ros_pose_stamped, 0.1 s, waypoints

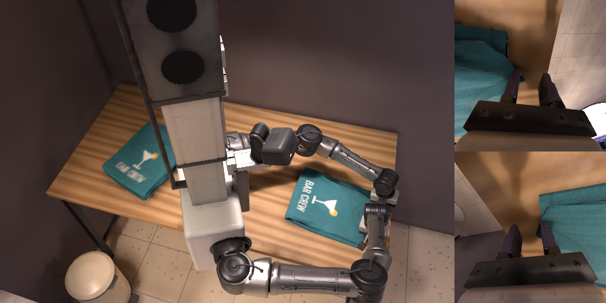R 588 -91 24, 14 -11 -98, -80 58 -18, 35. L 679 29 22, 15 -11 -98, 79 -58 18, 35. Base. Camera 19 -656 1450, 5 61 -79, 98 -16 -6
right_pose: {position: {x: 0.5878, y: -0.0906, z: 0.0237}, orientation: {x: -0.452, y: 0.887, z: -0.081, w: 0.040}}
right_gripper: {position: 0.0355}
left_pose: {position: {x: 0.6795, y: 0.0295, z: 0.0216}, orientation: {x: 0.889, y: 0.449, z: 0.042, w: 0.083}}
left_gripper: {position: 0.0350}
base: {forward: 0.0000, left: 0.0000, turn_left: 0.000}

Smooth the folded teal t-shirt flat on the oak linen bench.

right_pose: {position: {x: 0.5916, y: -0.0951, z: 0.0201}, orientation: {x: -0.451, y: 0.888, z: -0.082, w: 0.039}}
right_gripper: {position: 0.0359}
left_pose: {position: {x: 0.6817, y: 0.0270, z: 0.0217}, orientation: {x: 0.889, y: 0.449, z: 0.041, w: 0.081}}
base: {forward: -0.0001, left: 0.0000, turn_left: 0.001}
